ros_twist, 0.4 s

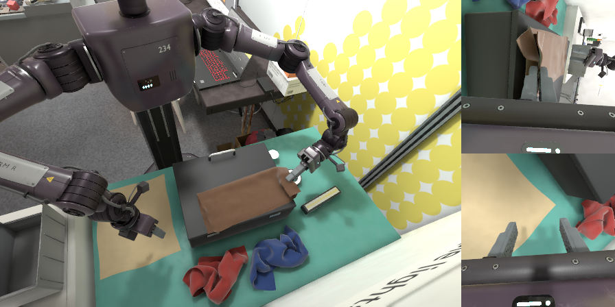R 460 -217 133, 14 24 -96, 77 58 25, 61. L 556 256 165, 5 -89 -45, -9 -45 89, 3. Base. Camera 741 -161 848, -46 36 -82, 55 83 6

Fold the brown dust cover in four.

right_twist: {linear: {x: 0.000, y: 0.000, z: 0.000}, angular: {x: 0.00, y: 0.00, z: 0.00}}
right_gripper: {position: 0.061}
left_twist: {linear: {x: -0.002, y: -0.008, z: 0.026}, angular: {x: 0.28, y: -0.09, z: 0.00}}
left_gripper: {position: 0.000}
cmd_vel: {linear: {x: 0.000, y: 0.000}, angular: {z: 0.000}}
